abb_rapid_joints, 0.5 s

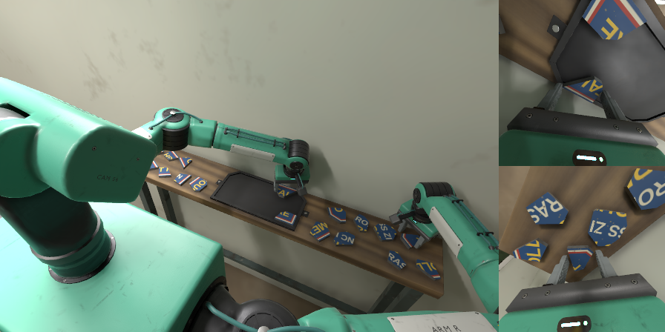R joints 85 64 -98 82 82 -72 60, 640 -525 29, 11 -9 -99, 63 77 1, 54. L joints 87 -5 -103 65 79 -79 99, 661 -113 36, 22 12 -97, -44 90 1, 76. Torso joints 634. Base. Camera -25 -283 780, 67 32 -68, 43 -90 0
T_ROB_R: MoveAbsJ [84.9,63.8,-98.4,82.0,82.2,-72.0,59.8], vmax, fine, tool0;
T_ROB_R: g_MoveTo 53.7;
T_ROB_L: MoveAbsJ [87.4,-5.0,-103.2,64.6,78.8,-79.2,98.6], vmax, fine, tool0;
T_ROB_L: g_MoveTo 76.5;
Set_torso [634.0];
Set_base [0.0,0.0,0.0];

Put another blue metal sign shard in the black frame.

T_ROB_R: MoveAbsJ [83.6,63.2,-98.7,81.4,81.5,-70.9,60.2], vmax, fine, tool0;
T_ROB_R: g_MoveTo 43.7;
T_ROB_L: MoveAbsJ [86.5,-5.5,-103.7,63.6,77.8,-78.5,98.7], vmax, fine, tool0;
T_ROB_L: g_MoveTo 86.5;
